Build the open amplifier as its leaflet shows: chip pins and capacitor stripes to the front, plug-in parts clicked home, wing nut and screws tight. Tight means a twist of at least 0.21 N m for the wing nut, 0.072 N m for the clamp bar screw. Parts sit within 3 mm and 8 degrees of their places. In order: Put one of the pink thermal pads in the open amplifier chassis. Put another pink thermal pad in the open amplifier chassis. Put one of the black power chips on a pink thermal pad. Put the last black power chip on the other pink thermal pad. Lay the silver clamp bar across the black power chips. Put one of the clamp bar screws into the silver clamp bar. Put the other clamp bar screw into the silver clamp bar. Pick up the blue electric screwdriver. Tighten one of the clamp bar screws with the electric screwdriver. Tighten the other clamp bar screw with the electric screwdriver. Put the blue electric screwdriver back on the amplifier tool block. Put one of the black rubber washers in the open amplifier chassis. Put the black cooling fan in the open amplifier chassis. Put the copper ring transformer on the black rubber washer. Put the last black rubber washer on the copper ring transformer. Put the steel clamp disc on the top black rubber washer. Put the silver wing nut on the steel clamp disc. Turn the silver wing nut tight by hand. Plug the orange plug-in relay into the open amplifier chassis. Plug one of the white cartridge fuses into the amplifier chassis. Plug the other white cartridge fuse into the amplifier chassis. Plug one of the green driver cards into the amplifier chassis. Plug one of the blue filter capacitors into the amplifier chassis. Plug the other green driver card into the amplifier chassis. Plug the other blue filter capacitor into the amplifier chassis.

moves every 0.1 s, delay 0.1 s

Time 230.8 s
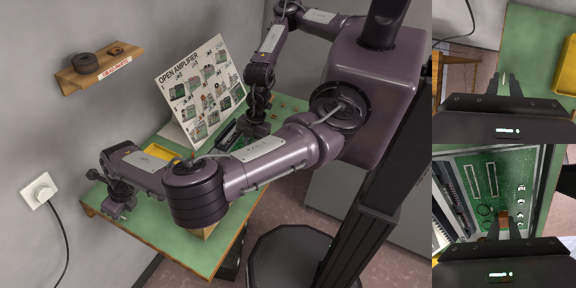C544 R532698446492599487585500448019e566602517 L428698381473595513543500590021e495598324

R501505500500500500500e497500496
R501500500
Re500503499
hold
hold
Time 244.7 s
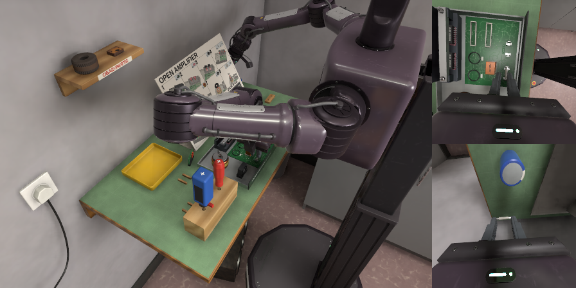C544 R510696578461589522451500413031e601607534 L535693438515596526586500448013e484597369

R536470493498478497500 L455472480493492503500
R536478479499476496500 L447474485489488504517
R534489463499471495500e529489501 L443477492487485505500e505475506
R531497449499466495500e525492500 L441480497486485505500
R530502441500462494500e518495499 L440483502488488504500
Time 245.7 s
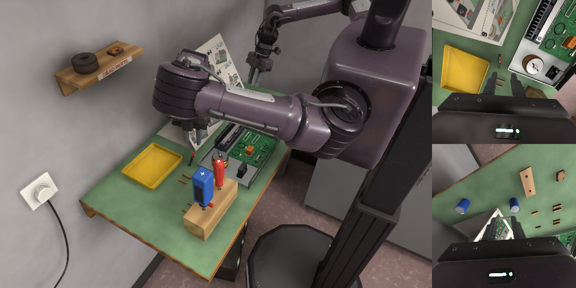C544 R543686535480596482568501427031e628597535 L480679438501600500597500477030e486580368

R529504446505457496500e492496501 L496526501
R529503446506458497500e490494501 L500519499
R528503446506459499500e489496501 L501511499
R526503445506458499500e480495502 L501505499
R519503443506459500500e465492501
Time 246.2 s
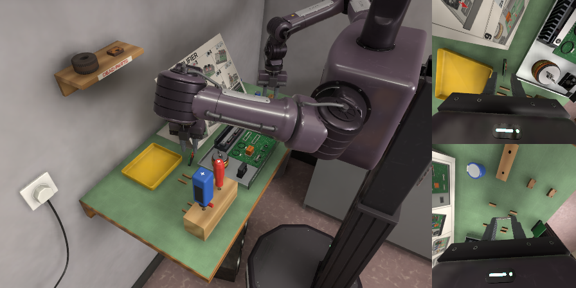C544 R558689505499599485600501499031e626595535 L478690439500600500597500477030e485587373

R508502440506460502500e448492498 L500500499
R496500439505461502500e431493492
R486498438504463503500e420492482
R480498440503467503500
R479499442503471503500
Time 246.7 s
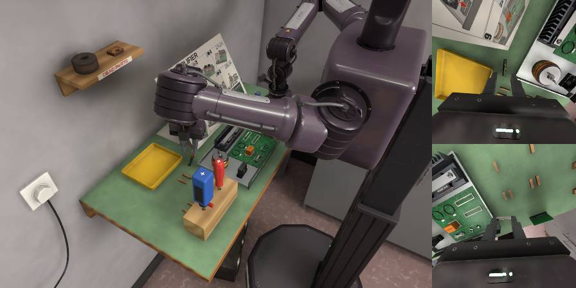C544 R557689472503600497574500568031e595591532 L478690439500600500597500477030e485587373

R481503449502479503500
R486508459500487502500
R492515476500494501500
R497518490e487510489
R500512498
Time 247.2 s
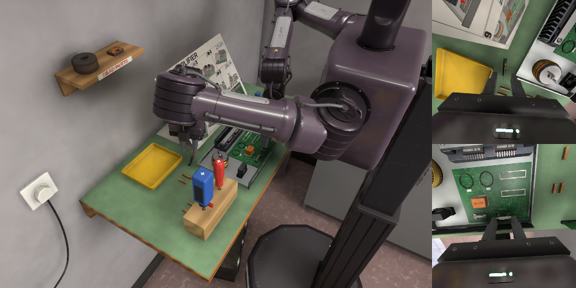C544 R548694451501600500551499586031e565594516 L478690439500600500597500477030e485587373

hold
hold
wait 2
R501500500
hold
R501501501
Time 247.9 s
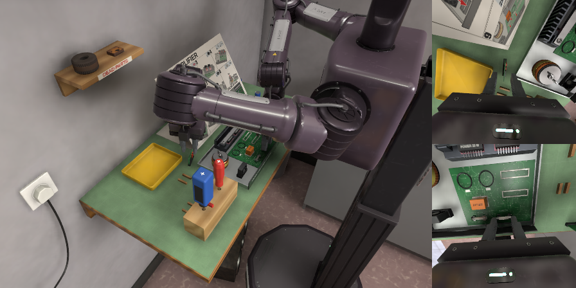C544 R548696451500600500552500586031e564595515 L478690439500600500597500477030e485587373

hold
hold
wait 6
R501500499
R502502499
R503504499
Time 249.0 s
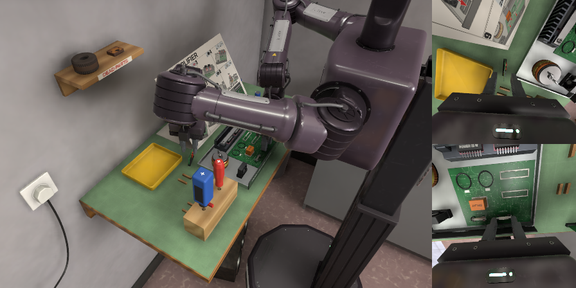C544 R548697451500600500552500586031e564595515 L478690439500600500597500477030e485587373

R502505499
R501505499
R501504499
R501505500
R501506500
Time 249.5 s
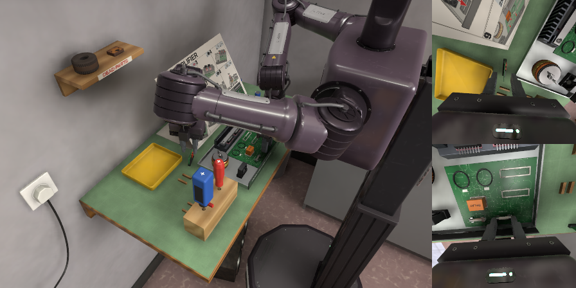C544 R548699451500600500552500585031e563597514 L478690439500600500597500477030e485587373

R501500500500500500500
hold
hold
hold
hold
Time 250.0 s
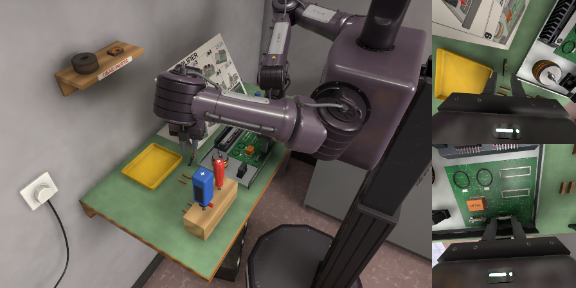C544 R548699451500600500552500585031e564597515 L478690439500600500597500477030e485587373

hold
R501499500
R501498500
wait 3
R501499500500500500514
R501499499500500500507
hold
hold
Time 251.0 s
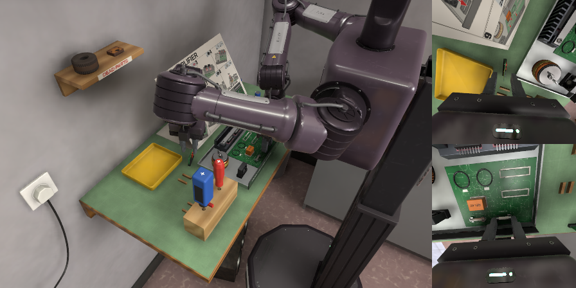C544 R548699451500600500552500585031e564597515 L478690439500600500597500477030e485587373

hold
hold
R501496500
R502490500
R501491501
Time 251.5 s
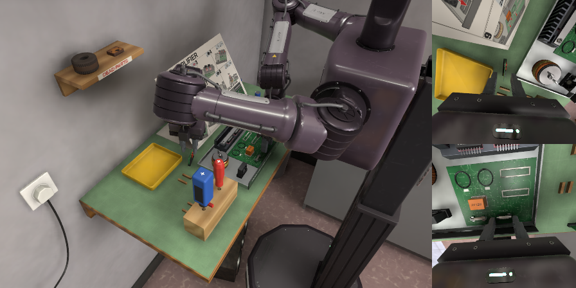C544 R548697451500600500552500586038e564596515 L478690439500600500597500477030e485587373

R497498502
R495501502
hold
hold
R501500500500500500462
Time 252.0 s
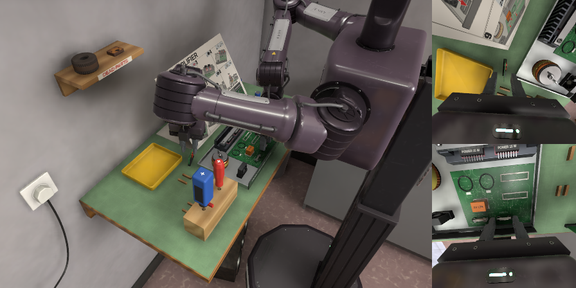C544 R547696452500600500552500585038e564595515 L478690439500600500597500477030e485587373

hold
hold
hold
hold
hold
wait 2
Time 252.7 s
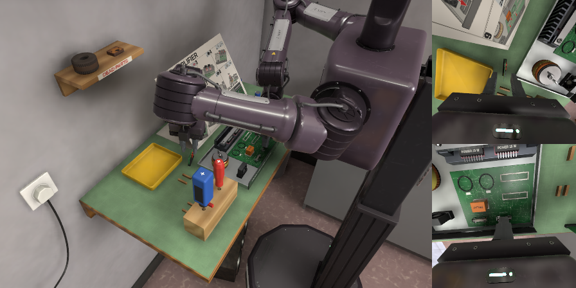C544 R547696452500600500552500585000e564595515 L478690439500600500597500477030e485587373

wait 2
R502501500
R502503500
R501504499
R501505499
R501505500
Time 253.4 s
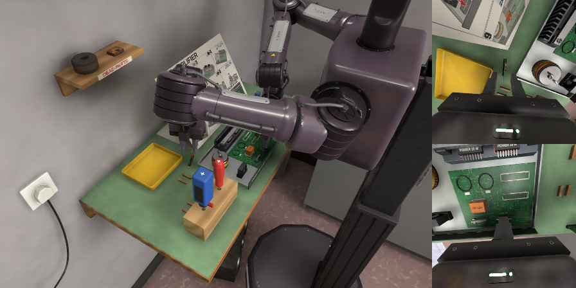C544 R547698452500600500552500585000e564596515 L478690439500600500597500477030e485587373

R501505500
R501505500
R501505500
R501507500
R501500500
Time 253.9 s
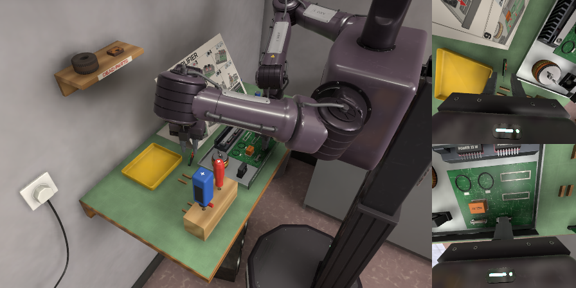C544 R547698452500600500552500586000e564597515 L478690439500600500597500477030e485587373

hold
R501500500
hold
hold
hold
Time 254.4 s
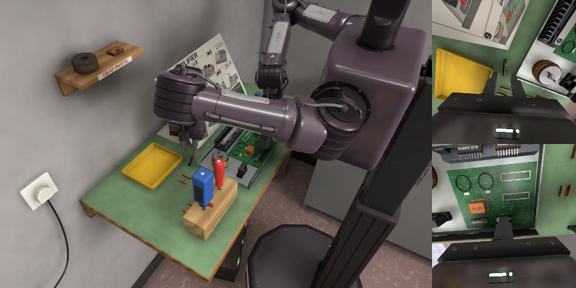C544 R547698452500600500552500585000e564597515 L478690439500600500597500477030e485587373

R502499500
R502498500
hold
hold
hold
L502505501500499500500
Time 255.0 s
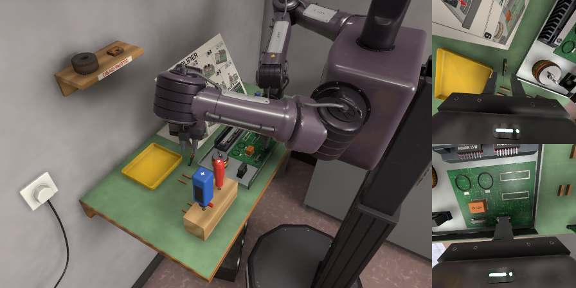C544 R547698452500600500552500585000e564597515 L478690439500600500597500477030e485587373

L502511502
L502512502500499500500
L501510500
L501505499
hold
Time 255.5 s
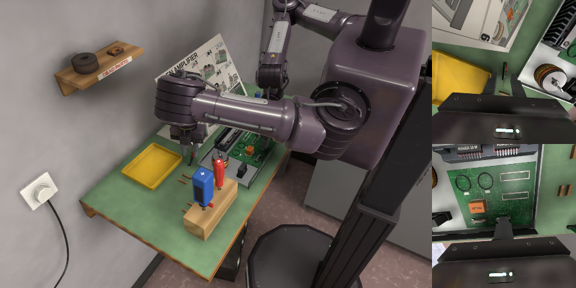C544 R547698452500600500552500585000e564597515 L478695439500600500598500478030e485590374

hold
L501499500500500500470
hold
hold
hold
hold
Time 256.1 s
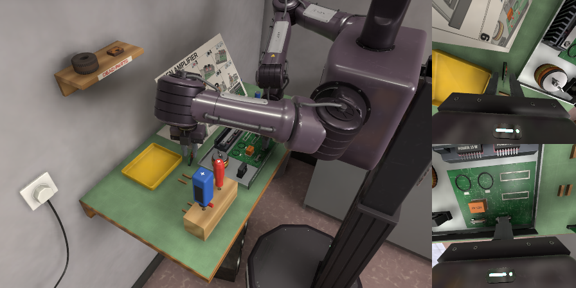C544 R547698452500600500552500585000e564597515 L478695439500600500598500478017e485590374

hold
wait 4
L502499500
hold
hold
hold
